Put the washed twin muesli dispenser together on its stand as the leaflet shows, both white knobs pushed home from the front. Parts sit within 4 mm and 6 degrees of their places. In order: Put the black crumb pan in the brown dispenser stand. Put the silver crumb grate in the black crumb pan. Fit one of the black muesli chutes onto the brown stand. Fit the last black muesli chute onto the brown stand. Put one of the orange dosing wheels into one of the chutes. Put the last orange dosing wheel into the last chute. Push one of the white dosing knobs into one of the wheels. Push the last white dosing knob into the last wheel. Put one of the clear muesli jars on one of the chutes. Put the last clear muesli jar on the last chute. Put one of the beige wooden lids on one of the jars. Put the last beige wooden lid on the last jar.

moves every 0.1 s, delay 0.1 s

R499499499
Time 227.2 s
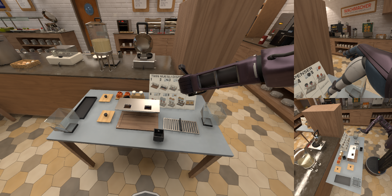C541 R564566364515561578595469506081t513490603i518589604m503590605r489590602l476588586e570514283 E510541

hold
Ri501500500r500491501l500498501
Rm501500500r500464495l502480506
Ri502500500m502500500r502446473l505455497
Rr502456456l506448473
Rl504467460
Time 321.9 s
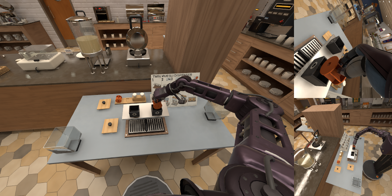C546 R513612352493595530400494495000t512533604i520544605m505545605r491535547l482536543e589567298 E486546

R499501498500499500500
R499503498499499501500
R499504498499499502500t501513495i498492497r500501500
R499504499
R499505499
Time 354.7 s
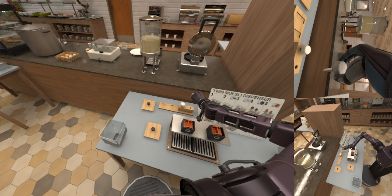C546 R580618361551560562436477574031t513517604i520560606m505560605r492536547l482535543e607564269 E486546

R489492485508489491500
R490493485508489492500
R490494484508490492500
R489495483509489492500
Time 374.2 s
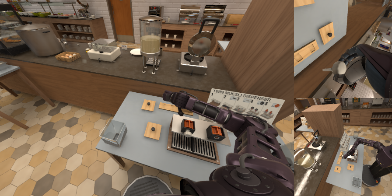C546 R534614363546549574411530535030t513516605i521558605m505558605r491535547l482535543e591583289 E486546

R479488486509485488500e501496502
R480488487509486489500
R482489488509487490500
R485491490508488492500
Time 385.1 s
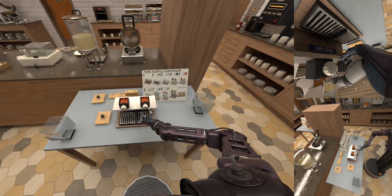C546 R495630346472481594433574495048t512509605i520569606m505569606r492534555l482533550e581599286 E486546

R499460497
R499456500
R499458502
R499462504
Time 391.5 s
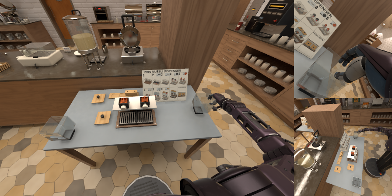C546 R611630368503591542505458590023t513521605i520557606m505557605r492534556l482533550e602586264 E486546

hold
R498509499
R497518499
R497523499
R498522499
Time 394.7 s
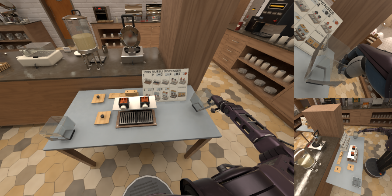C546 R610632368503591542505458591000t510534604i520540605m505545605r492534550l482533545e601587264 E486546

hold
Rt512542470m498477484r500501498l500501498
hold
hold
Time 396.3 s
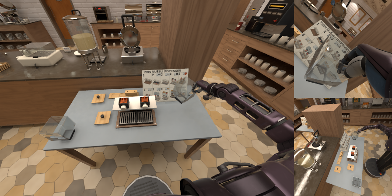C546 R568602368486592537468461586000t511534604i520541605m505545605r491535547l482535543e605572270 E486546

R446471500499484500500t513542469m498477483r500501500
R446473500500484501500
R446474500500484501500
R446476500499485501500
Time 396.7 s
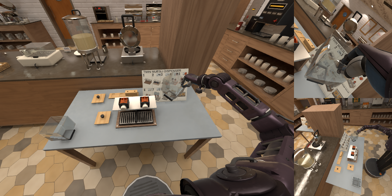C546 R548592368479592532451462578000t512533604i520541605m505544605r491536547l482535543e599577280 E486546

R447477499499485500500
R449480499499486500500
R451483499500486500500
R452486499500486500500
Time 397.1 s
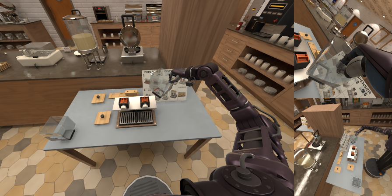C546 R528585368474593525437464568000t513533604i520542605m505543604r491536547l482535543e589580292 E486546

R451488499500486500500i493479488m498479484
R449490499499486500500
R445492499499485500500
R442495499499484500500
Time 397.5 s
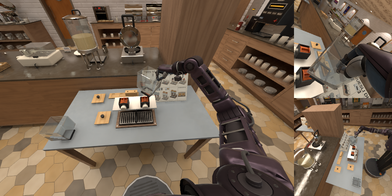C546 R508581368470594518424465555000t513533604i520542606m505543604r491536547l482535543e576581303 E486546

R442497499500484500500
R442499498500484500500
R445501498500484500500
R450503498500485500500e462493516
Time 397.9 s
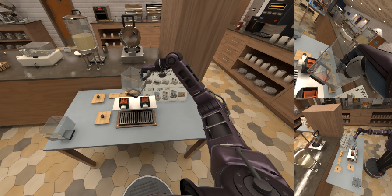C546 R487582368468594511414467538000t514533604i520542606m505543604r491536547l482535543e559580312 E486546

R458504498500488500500e472490512
R466506498500491500500m498480486
R477507498500495500500
R485508498
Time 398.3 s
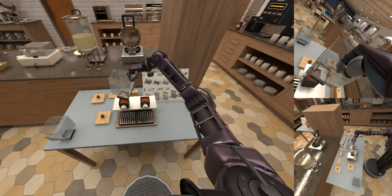C546 R473584367468595505409468526000t514533604i520543606m505543604r491536547l482535543e549578316 E486546

R492505499
R496502498501500501500
hold
hold
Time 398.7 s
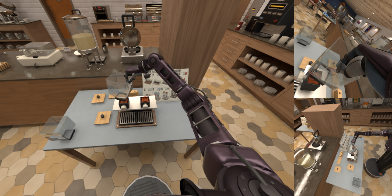C546 R471586367468594506409467526000t514533604i520543606m505543604r491536547l482535543e548579316 E486546

R500499499
R500499499500499500500
R500499499500497500500
R499498499501495500500
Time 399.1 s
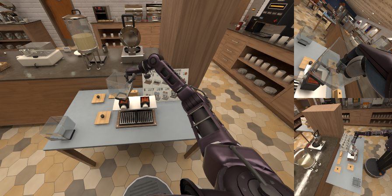C546 R471586368468594505409467524000t514533604i520543606m505543604r491536547l482535543e547578316 E486546

R499498498502492499500
R499498498502491498500
R499498499502490498500t508543469m498481486e496487505
R499499499502489498500e497484505
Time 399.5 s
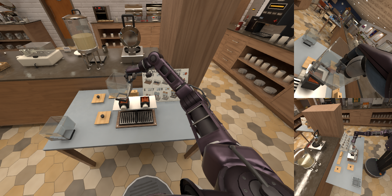C546 R471586367469595504406469513000t514533604i520543606m505543604r491536547l482535543e545576317 E486546

R500498499503489498500e498483505
R499498498502490498500
R499498498502491499500e495488504
R499498499501492499500
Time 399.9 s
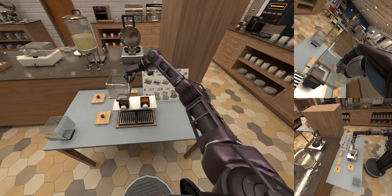C546 R471586367472596502404472499000t513533604i520543606m505543604r491536547l482535543e543570319 E486546

R500499499501493499500
R500499499501495499500e497492502
R499499499501497500500
R499498499501498500500e501491502
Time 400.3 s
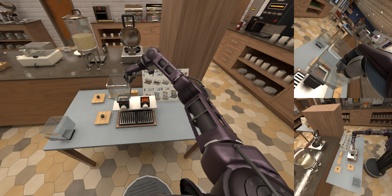C546 R471586368473596501404473492000t513533604i520543606m505543604r491536547l482535543e542567320 E486546

hold
hold
R500499498
hold
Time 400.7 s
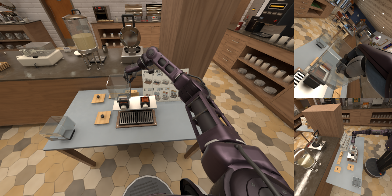C546 R471586368473596501404473490000t513533604i520543606m505543604r491536547l482535543e542566320 E486546

hold
hold
hold
hold
R500498497
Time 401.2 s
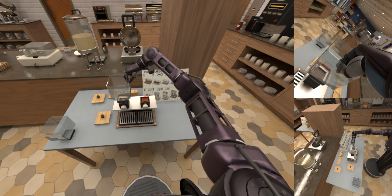C546 R471586368473596501404473491000t513533604i520543606m505543604r491536547l482535543e543566320 E486546

hold
hold
hold
R499502499
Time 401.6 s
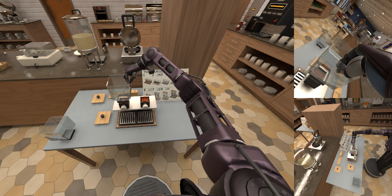C546 R471586367473596501404473491000t513533604i520543606m505543604r491536547l482535543e543566320 E486546

R499504499499501500500
R499506499
R499505499500501500500
R499504498
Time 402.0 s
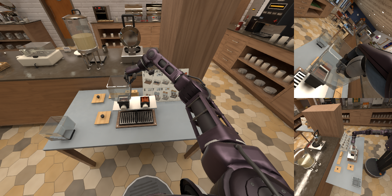C546 R471588368473596501404474492000t513533604i520543606m505543604r491536547l482535543e543567320 E486546

R500503498
R500503498
R500504499
R499504499
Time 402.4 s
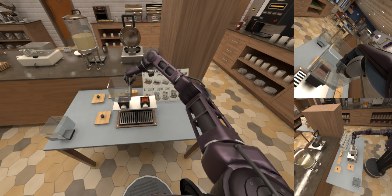C546 R471590368474596501404474492000t513533604i520543606m505543604r491536547l482535543e543568319 E486546

R499504499
R499504498
R499504498
R500503498
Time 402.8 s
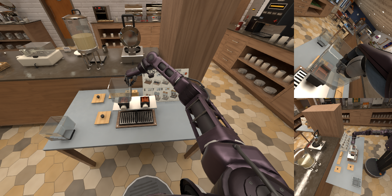C546 R471592368473596501404474492000t513533604i520543606m505543604r491536547l482535543e543569319 E486546

hold
Rt508543469m498482487
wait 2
R498501499t504525488i496489495m499490494
Rt501500500i500499500m500499500
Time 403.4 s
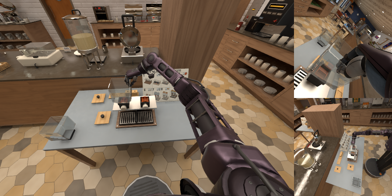C546 R471592368473596501404473492000t513533604i520543606m505543604r491536547l482535543e543569319 E486546

Rt500498500i501502500m500502500
Rt501496500i501504500m500504500
Rt500491500i500512500m500510500r500500501l500500501
Rt500488500i501517500m500515500r500500503l500499504
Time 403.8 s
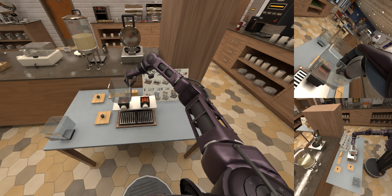C546 R471593368473596501404473492004t513530605i520546606m505546605r491536547l482535543e543570319 E486546

Rt500492499i500510499m500509500r500498505
Rt500497499i500503499r500499503l500499502
Rr500498503l501498503
Rt500501500r500499503l501499503
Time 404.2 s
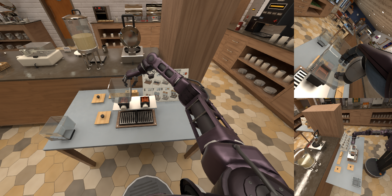C546 R471593368473596501404473492024t513521604i520558605m505557605r491534552l482533547e543570319 E486546

R499495499r500499503l501499502
R499488498l500500501
R499478498r500500501l500500501
R500470498r500500501e502478504
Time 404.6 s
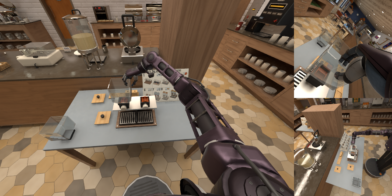C546 R471589368473596501404473492023t513522604i520557605m505557605r492534555l482532549e543568320 E486546

R498469495l500501501e504476504
R495476487e509484501
R490485476500499500500
R486491465500498501500
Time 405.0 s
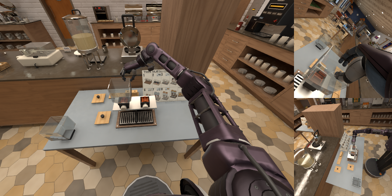C546 R470580363473596501404474492023t513522604i520557605m505557605r492534555l482533550e546562320 E486546

R482499459499497502500
R480507456499497502500
R479516457499496501500
R478524459499496501500
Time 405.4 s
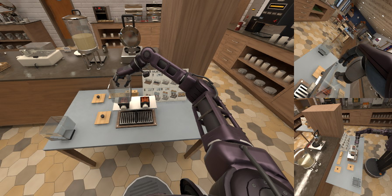C546 R463582348472596500405472488023t513522604i520557605m505557605r492534555l482533550e550566319 E486546

R478530460499496502500
R478534461499497502500
R479534463499497501500
R480532466499497501500
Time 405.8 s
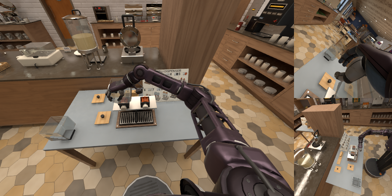C546 R454594333470595497406470484023t513522604i520557605m505557605r492534555l482533550e549575317 E486546

R483527471
R485523476500498502500
R489518480
R491514485
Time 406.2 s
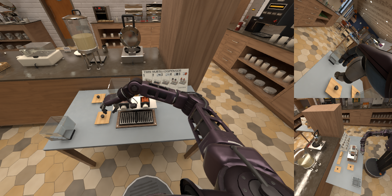C546 R449604324468595496407468482023t513522604i520557605m505557605r492534555l482533550e547581315 E486546

R494509489500499500500
hold
hold
hold
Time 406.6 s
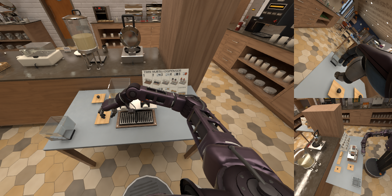C546 R447606321468595496407468481023t513522604i520557605m505557605r492534555l482533550e546583315 E486546

hold
hold
R499500500
hold
hold
R499500499
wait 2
B501502499
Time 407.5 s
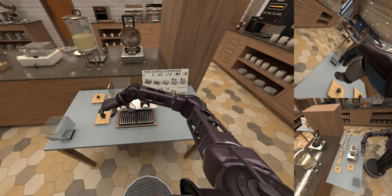C546 R447606322468595496407468481023t513522604i520557605m505557605r492534555l482533550e546583315 E486546

B502509495
B504519490
B506529485
B508539481
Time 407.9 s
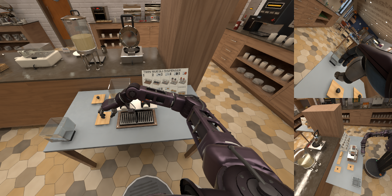C546 R446606321468595496407468481023t513522604i520557605m505557605r492534555l482533550e544583315 E486546

B510547476
B512554472
B515561468
B516565466
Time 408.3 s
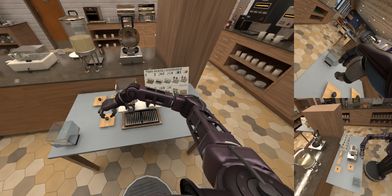C546 R447606322468595496407468481023t513522604i520557605m505557605r492534555l482533550e545583315 E486546

B516569465
B516570465
B517572463
B517570463
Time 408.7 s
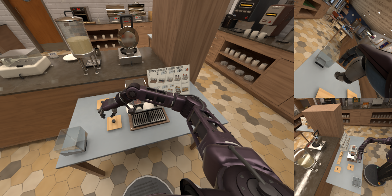C546 R447606322468595496407468481023t513522604i520557605m505557605r492534555l482533550e545583315 E486546

B516567465
B515563468
B513557471
B511551474
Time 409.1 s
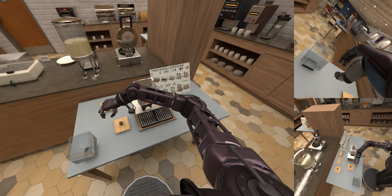C546 R448606322468595496407468481023t513522604i520557605m505557605r492534555l482533550e547583315 E486546

B509543477
B507532483
B506524488
B503514493
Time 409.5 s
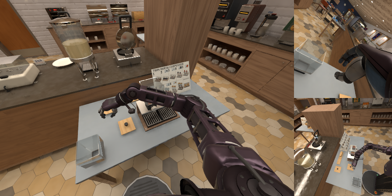C546 R448606322468595496407468481023t513522604i520557605m505557605r492534555l482533550e547583315 E486546

hold
hold
hold
hold
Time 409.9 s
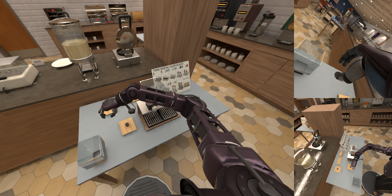C546 R447606322468595496407468481023t513522604i520557605m505557605r492534555l482533550e545583315 E486546

hold
hold
hold
hold
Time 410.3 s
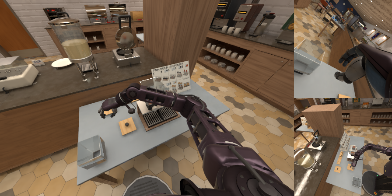C546 R447606322468595496407468481023t513522604i520557605m505557605r492534555l482533550e546583315 E486546

R495506491500497501500
R490514482499494503500
R483524471498490504500
R479529465497488505500
R478532462497488505500
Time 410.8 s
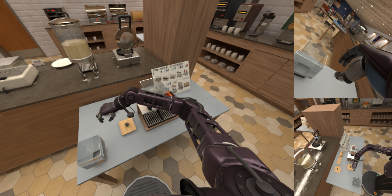C546 R443612314465593491410464473023t513522604i520557605m505557605r492534555l482533550e541590312 E486546

R479532463498490504500
R482528468498492503500
R485525474499494502500
R490521482
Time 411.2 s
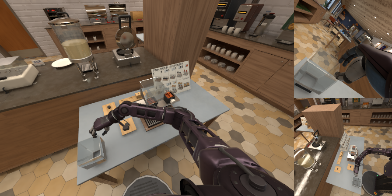C546 R436624301462591483417459463023t513522604i520557605m505557605r492534555l482533550e535599307 E486546

R494517490
R497509495
R499504498
R500500499500500500500
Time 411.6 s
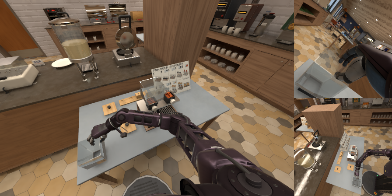C546 R433630298462591482418458462023t513522604i520557605m505557605r492534555l482533550e533601305 E486546

hold
hold
R500509500
R500519501
R500524500
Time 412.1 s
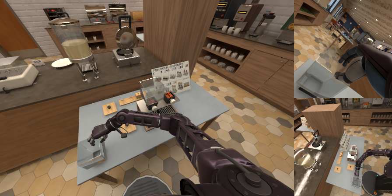C546 R434633298462591482418458462023t513522604i520557605m505557605r492534555l482533550e533603304 E486546

R500523499
R499518499
R499513499
R499507500
